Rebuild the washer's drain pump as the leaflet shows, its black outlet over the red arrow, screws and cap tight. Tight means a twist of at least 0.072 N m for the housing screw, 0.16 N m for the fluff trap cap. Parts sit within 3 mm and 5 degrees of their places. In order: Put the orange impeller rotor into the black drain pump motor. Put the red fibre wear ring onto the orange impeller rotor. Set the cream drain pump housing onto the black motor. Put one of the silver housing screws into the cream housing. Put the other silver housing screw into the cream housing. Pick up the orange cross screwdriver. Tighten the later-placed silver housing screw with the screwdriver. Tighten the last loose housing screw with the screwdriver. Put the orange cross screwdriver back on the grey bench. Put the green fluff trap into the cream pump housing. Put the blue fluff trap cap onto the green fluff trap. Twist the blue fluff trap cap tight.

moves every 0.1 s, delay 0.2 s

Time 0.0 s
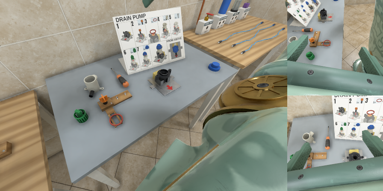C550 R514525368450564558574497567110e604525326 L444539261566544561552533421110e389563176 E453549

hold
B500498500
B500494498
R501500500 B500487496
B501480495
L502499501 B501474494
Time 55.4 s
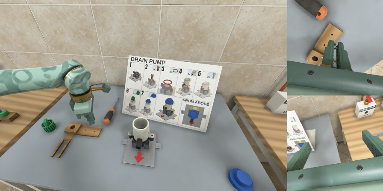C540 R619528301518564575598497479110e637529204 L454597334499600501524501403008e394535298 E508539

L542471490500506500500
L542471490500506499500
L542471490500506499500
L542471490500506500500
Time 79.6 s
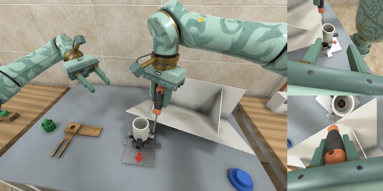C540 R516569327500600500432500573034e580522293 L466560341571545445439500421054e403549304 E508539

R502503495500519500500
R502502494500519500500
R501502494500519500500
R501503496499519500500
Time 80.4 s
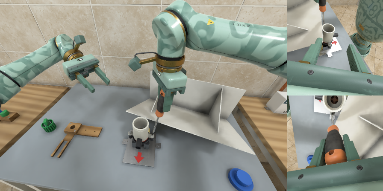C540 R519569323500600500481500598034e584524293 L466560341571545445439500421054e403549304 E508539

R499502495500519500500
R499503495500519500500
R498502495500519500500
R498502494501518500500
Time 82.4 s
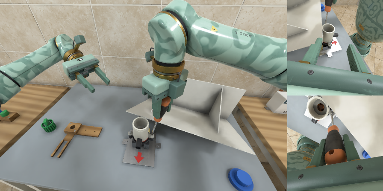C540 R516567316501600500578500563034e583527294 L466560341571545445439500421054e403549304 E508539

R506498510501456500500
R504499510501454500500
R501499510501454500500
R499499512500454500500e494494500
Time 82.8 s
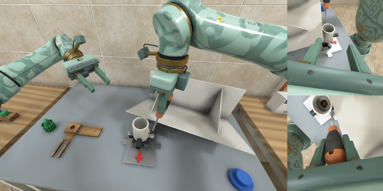C540 R518566320500600501533499594034e585523292 L466560341571545445439500421054e403549304 E508539

R497499512500454500500
R495499509501454500500
R494499509501454500500
R492499508500454500500
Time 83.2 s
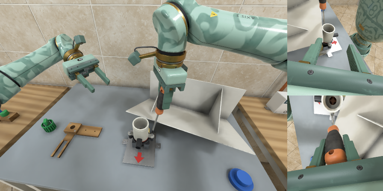C540 R518566325500600500464500593034e582519292 L466560341571545445439500421054e403549304 E508539

R491499505501454500500
R489500504501454500500
R489499503500454500500
R490499501500457500500e490499501
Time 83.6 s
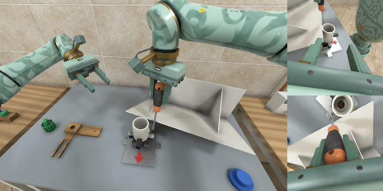C540 R513566328500600501408500539034e576516292 L466560341571545445439500421054e403549304 E508539

R494499499501474500500
R498500499500492500500
R500499499500499500500
hold
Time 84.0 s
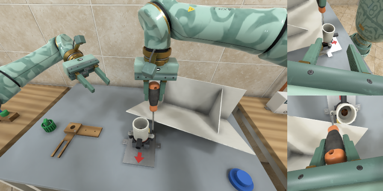C540 R511566329500600501400500500034e574516293 L466560341571545445439500421054e403549304 E508539

R500497500500500500500
R500489499
R500480498
R499474497
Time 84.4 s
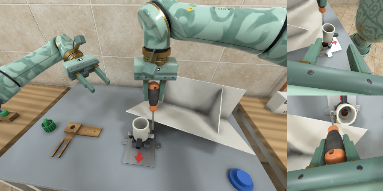C540 R510565329500600501400500499034e573515292 L466560341571545445439500421054e403549304 E508539

R499471497
R500469497
R503470494
R515479486500503500500
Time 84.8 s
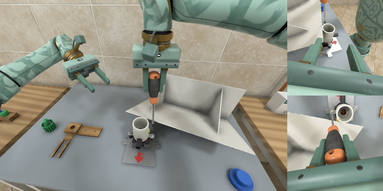C540 R510554328500600501400500499034e571507289 L466560341571545445439500421054e403549304 E508539

R527488479500506500500
R534496474500508500500
R537501472500509500500
R535503473499509499500
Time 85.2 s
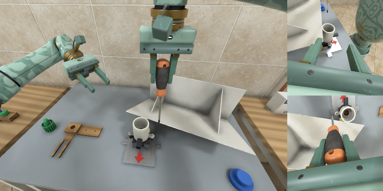C540 R520546320500600501400500507034e583503285 L466560341571545445439500421054e403549304 E508539

R535503472499508499500
R537503472499508500500
R537503471500509500500e537510481
R535504472500509499500
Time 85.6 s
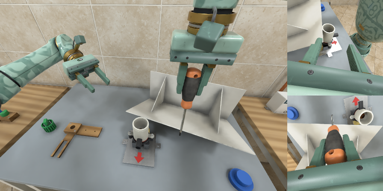C540 R534547310500600501402500518034e601505277 L466560341571545445439500421054e403549304 E508539

R533504475499508499500
R527503479499506500500
R519502485499505500500
R510501493
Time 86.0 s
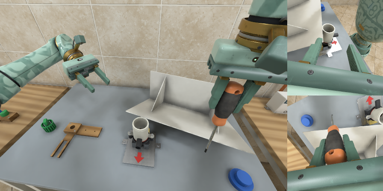C540 R550549298500600501405500531034e614509268 L466560341571545445439500421054e403549304 E508539

hold
hold
hold
R500499499 B500501499
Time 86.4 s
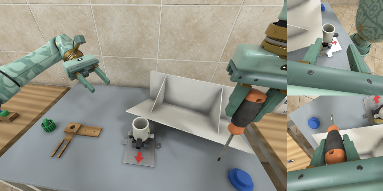C540 R552549296500600500406500533034e616510266 L466560341571545445439500421054e403549304 E508539

B501507491
B503520476
B506533460
B509544447
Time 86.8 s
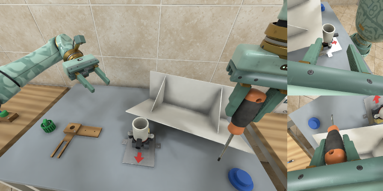C540 R552549296500600500406500533034e615510265 L466560341571545445439500421054e402549306 E508539

B511551438
B512554434
B511553435
B510548441
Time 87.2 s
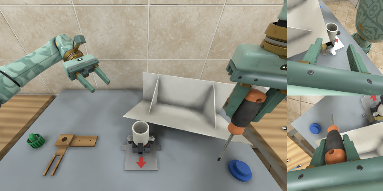C540 R552549296500600500406500533034e615510264 L466560341571545445439500421054e403549307 E508539

B508539452
B505528466
B502515482
hold
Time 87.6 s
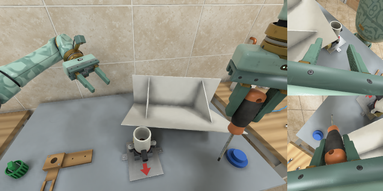C540 R552549296500600500406500533034e617510266 L466560341571545445439500421054e404549304 E508539

hold
hold
hold
hold
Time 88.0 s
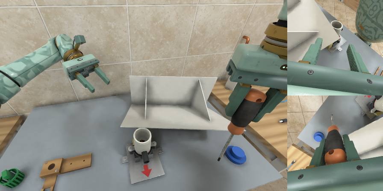C540 R552549296500600500406500533034e616510266 L466560341570545445439500421054e403549304 E508539

hold
hold
L502503497492496501503
L503508495484492502500
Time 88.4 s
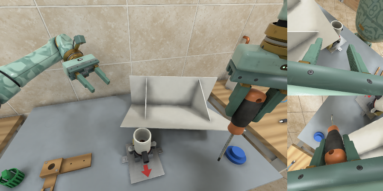C540 R552549296500600500406500533034e616510266 L466560341571545445439500421054e403549304 E508539

L505512493476488504500
L507514492470485505500
L507516492467483505500
L507516492466482505500
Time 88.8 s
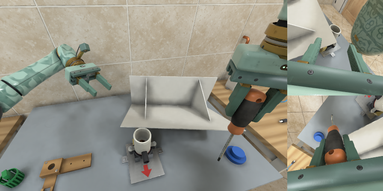C540 R552549296500600500406500533034e616510266 L469566338580527446457463418057e401557301 E508539

L507517493466483505500
L507518493465483505500
L507518494466482505500
L506518494466482505500
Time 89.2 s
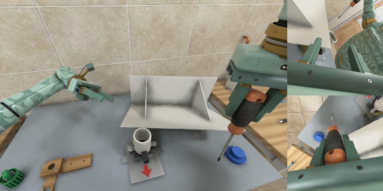C540 R552549296500600500406500533034e616510266 L472574335591508459481422441057e394569292 E508539

L506518495465483505500e481507476
L506519495465483505500
L506520495466482506500
L506521495466482506500
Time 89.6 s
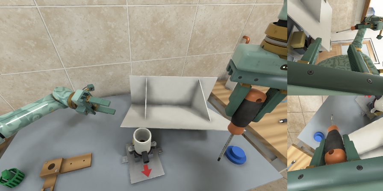C540 R552549296500600500406500533034e616510266 L475581334598500480496402480057e386573281 E508539

L505521496467483505500
L504520496469484505500
L503516497475487504500
L502511497483491503500
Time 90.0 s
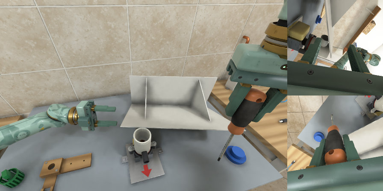C540 R552549296500600500406500533034e616510266 L477591331600505507502407535057e379572273 E508539

L501506498491496501500
L500502499498499500500
L500500500
hold
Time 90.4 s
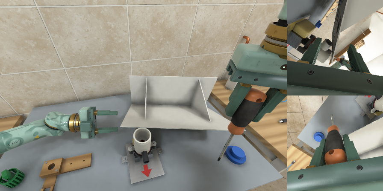C540 R552549296500600500406500533034e616510266 L477594331599508512501411546057e378571271 E508539

L502498500500500500473
L509498501
L517497503500500501467
L522497503
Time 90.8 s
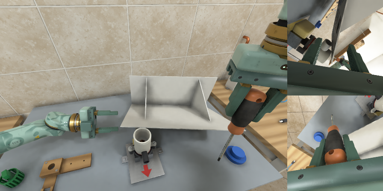C540 R552549296500600500406500533034e616510266 L480593332599508512501411546022e379571272 E508539

L523498503
L521499502
L519500502
L517501502
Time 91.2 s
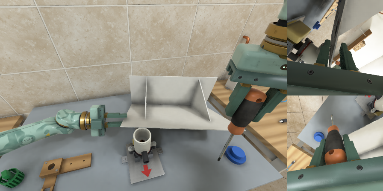C540 R552549296500600500406500533034e616510266 L489593333599508512502411546022e383574277 E508539

L515501501
L509500500
hold
hold
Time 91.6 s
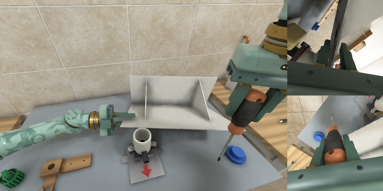C540 R552549296500600500406500533034e616510266 L495593334599509512502411546022e387576280 E508539

L499499500500500500478
hold
hold
hold
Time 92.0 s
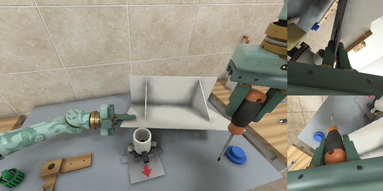C540 R552549296500600500406500533034e616510266 L495593334599508512502411546002e387576280 E508539

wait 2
L501494502497500500500
L501489505494500500500
L500486507493500500500
L500485508493500500500
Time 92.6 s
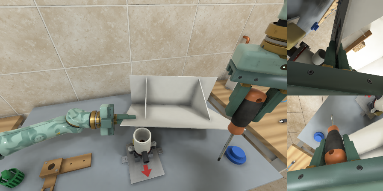C540 R552549296500600500406500533034e616510266 L495592335599509512502413550003e387574282 E508539

L500484509492500500500
L500483510491500500500
L501483511491500500500
L501483513491500500500
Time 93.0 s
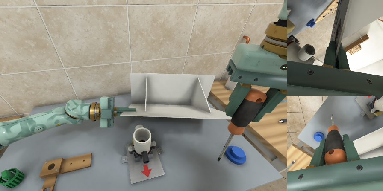C540 R552549296500600500406500533034e616510266 L495584339599512510503422562003e387568286 E508539

L500483513490500500500
L499483512489499500500
L498483510488499499500
L496484509488499500500
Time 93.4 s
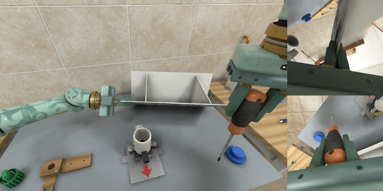C540 R552549296500600500406500533034e616510266 L495577345599514508503433574003e389562290 E508539

L495484508488499500500
L494485507488498500500
L493485505488498500500
L491487504488499499500e497487500
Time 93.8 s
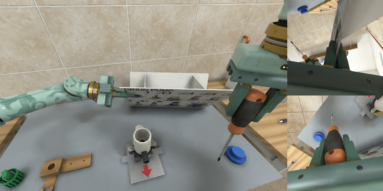C540 R552549296500600500406500533034e616510266 L494571348599516507502447585003e389557292 E508539

L490488503488499499500
L490488502488498499500
L489489502488498498500
L488490502488498498500
